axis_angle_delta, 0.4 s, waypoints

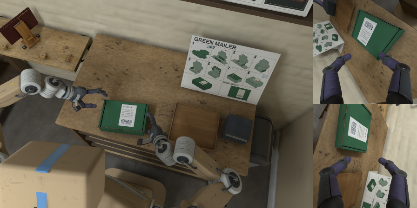R 390 -84 1044, 59 49 -64, 63 21 75, 70, tips 0 -44 146, 0 43 147. L 431 170 1050, 28 -60 -75, -52 57 -64, 69, tips 0 43 146, 0 -43 147. Base. Camera 62 -215 2073, 38 11 -92, 28 -96 0

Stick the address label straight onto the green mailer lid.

right position: 0.1 -4.1 2.6; rotation: -0.48 -0.41 0.78 16.7; gripper: 7.0; thumb: 0.0 0.0 0.0; index: 0.0 0.1 0.0
left position: -4.0 7.1 2.6; rotation: -0.17 0.22 -0.96 1.2; thumb: 0.0 0.0 0.0; index: 0.0 0.0 0.0
base: 0.0 0.0 0.0
